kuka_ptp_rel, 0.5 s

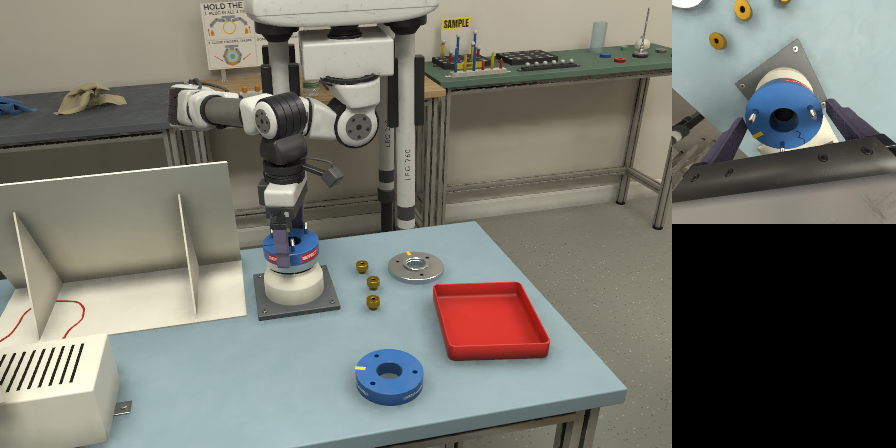R joints 78 102 -77 111 -74 98 -40, 651 -158 104, -1 0 -100, 97 -25 -1, 110. Torso joints 556. Base. Camera 1557 -156 588, -89 7 -45, 10 99 -4

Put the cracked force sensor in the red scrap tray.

PTP_REL {A1 -0.03, A2 0.42, A3 0.53, A4 -0.32, A5 0.54, A6 0.41, A7 -0.11}
GRIP(82.0)
